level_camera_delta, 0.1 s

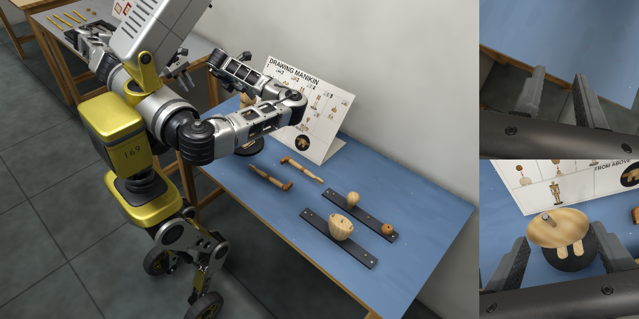R 8 712 1037, 40 83 38, 69 0 -72, 68. L -235 824 1242, 48 82 -32, -56 1 -83, 31. Base. Camera 979, -1 72 70, 100 1 0

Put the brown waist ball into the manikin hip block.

R495487460500500500492 L500500500 B500500500
